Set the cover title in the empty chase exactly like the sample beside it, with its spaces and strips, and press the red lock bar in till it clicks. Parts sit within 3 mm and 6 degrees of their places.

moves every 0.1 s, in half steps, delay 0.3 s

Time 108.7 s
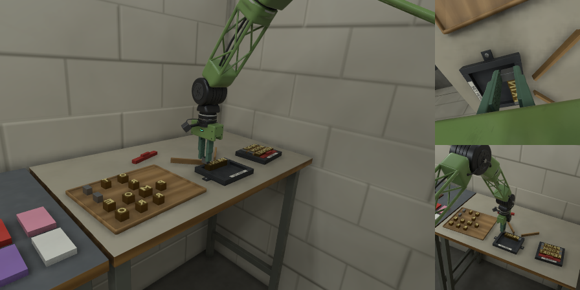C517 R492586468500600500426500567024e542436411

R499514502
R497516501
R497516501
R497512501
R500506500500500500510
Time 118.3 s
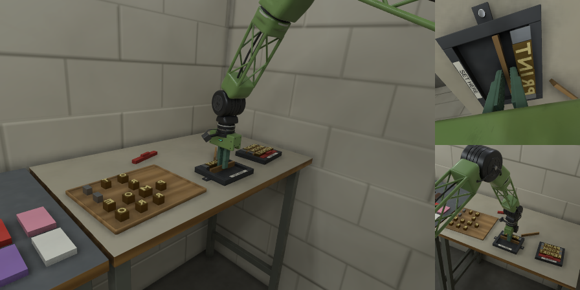C517 R508594475500600500426500567013e550439419

R500486500
R498470499
R489454490
R474450478
R449464459
R428484444501498498527
R420500437
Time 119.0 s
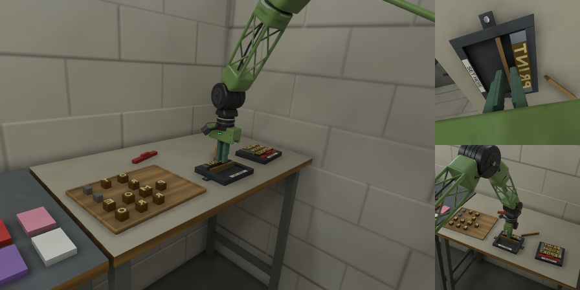C517 R506585473499600500426499567013e550432415

R420504437
R420502437
R418502436
R421502435499498502500
R420504437
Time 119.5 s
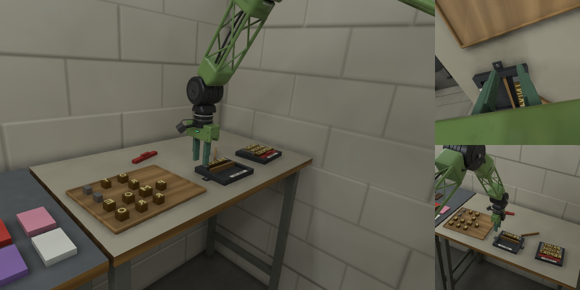C517 R484584456500600501426500567040e536432403

R420502438
R418502436500498500500
R421502435
R420504437
R420506437
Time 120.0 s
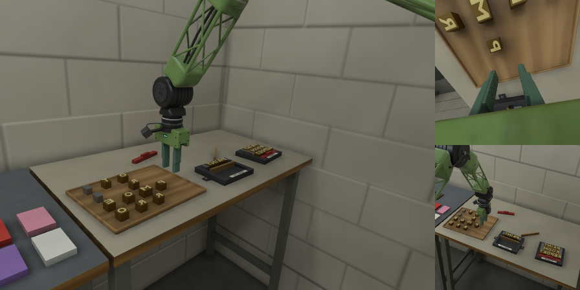C517 R462584438500600501425500566040e522435390

R418502436500498500500
R418502436
R420504437
R423504440
R430500444
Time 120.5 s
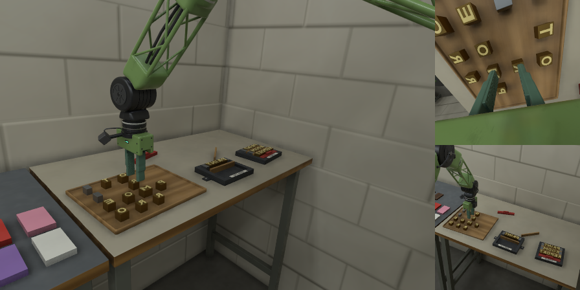C517 R439585420500600501424500565040e509441376

R449500459500498500500
R469502474
R485502488
R495500496499500502500
hold
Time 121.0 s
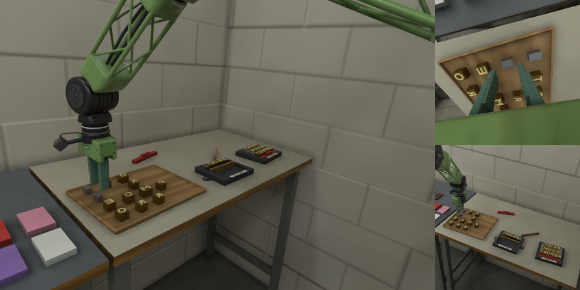C517 R423586407501600501423500564040e501447367

hold
hold
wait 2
R498514499
R499528497500498500500
R499536497
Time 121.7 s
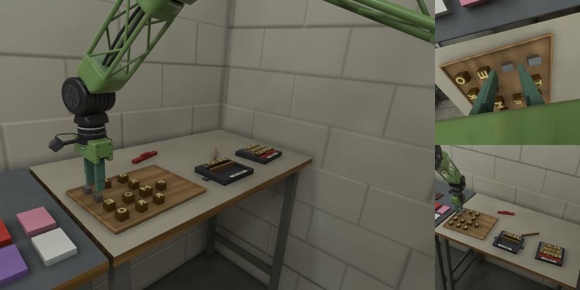C517 R423586407500600500423500564040e501447367

R500530500500498500500
R500520500
R500510500
R500502500
R500500500500500500473
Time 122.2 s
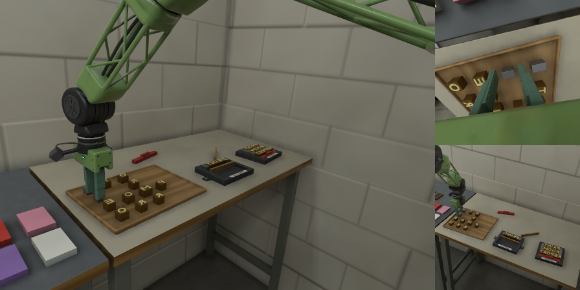C517 R422593407500600500422500563040e499453367

hold
R500500500
hold
hold
hold
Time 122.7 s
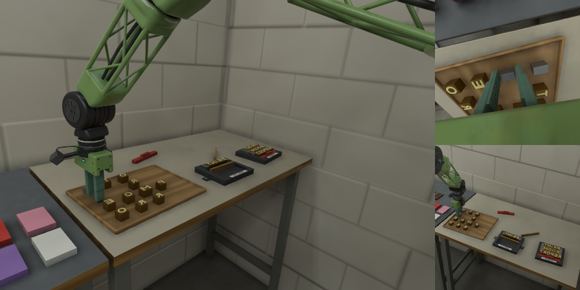C517 R422594407500600500422500563025e499453367

hold
hold
R500486500
R502468501
R512450508
R529446521
